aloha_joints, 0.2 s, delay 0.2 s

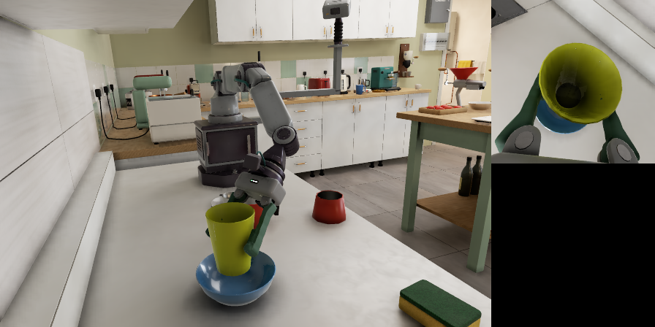R joints 2 81 44 -66 45 103, 645 -159 111, 39 -66 -64, -86 -52 0, 76. Camera 1132 -277 391, -92 28 -28, 30 95 -5
[0.029, 1.419, 0.775, -1.159, 0.781, 1.803, 0.76]

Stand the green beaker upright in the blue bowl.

[0.028, 1.526, 0.676, -1.165, 0.778, 1.813, 0.67]
